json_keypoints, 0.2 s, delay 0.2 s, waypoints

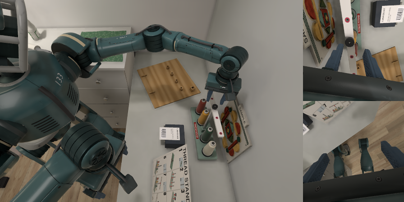R 399 -99 374, 0 0 -100, 0 -100 0, 110. L 609 309 300, 0 0 -100, -99 -10 0, 42. Base. Camera 553 -143 858, -26 51 -82, 91 41 -4
{"right": {"points": [399.0, -98.8, 493.8, 398.9, -33.7, 373.8, 398.9, -163.7, 373.7]}, "left": {"points": [608.8, 308.9, 419.6, 578.3, 305.5, 299.5, 640.1, 311.9, 299.7]}, "base": [0.0, 0.0, 0.000]}

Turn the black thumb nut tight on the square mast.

{"right": {"points": [398.7, -98.6, 494.0, 398.6, -33.6, 374.0, 398.6, -163.6, 374.0]}, "left": {"points": [599.9, 311.1, 453.1, 569.2, 307.7, 333.0, 631.0, 314.1, 333.1]}, "base": [-0.5, -0.3, 0.000]}
